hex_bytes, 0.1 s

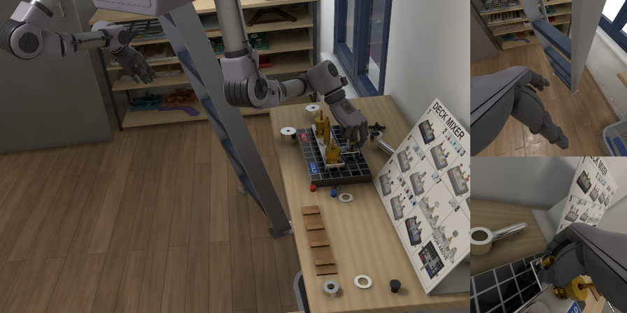R 286 780 1197, 0 100 0, 64 0 -77, 28, tips 15 25 125, 22 67 125, 5 67 126, -11 40 66, -27 37 59. L -363 649 1503, 48 84 -25, 8 -33 -94, 96, tips 15 12 123, 26 -105 124, 5 -106 125, -16 -106 122, -40 -102 103. Base. Camera 867, -5 56 83, 100 10 0

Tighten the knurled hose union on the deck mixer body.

8008018078057F588BDFD80F8D07D17F07B67E78007A97DF8017FE7ED8018007F2800800800800800800000800800800800800800800800800800800800800800800800800800
